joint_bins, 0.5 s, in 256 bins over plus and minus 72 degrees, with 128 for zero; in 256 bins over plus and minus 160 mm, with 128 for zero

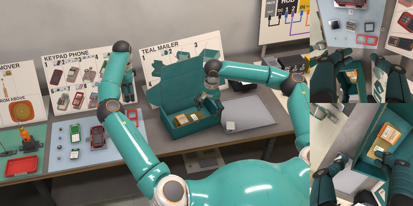R joints 119 46 -70 88 97 -95 29, 534 -40 117, 2 3 -100, 75 66 4, 62, tips 0 -40 145, 12 39 147, -12 39 147. L joints 131 58 -94 51 -70 98 20, 648 285 187, -1 0 -100, 100 -2 -1, 42, tips 0 30 145, 12 -29 146, -12 -29 146. Torso joints 380. Base. Camera -371 311 1096, 72 -9 -69, -19 -98 -6

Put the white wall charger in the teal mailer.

121 149 133 150 131 127 93 126 128 128 128 128 128 128 128 128 128 128 128 128 128 128 128 128 86 128 128 128 128 128 128 128 128 128 128 128 128 128
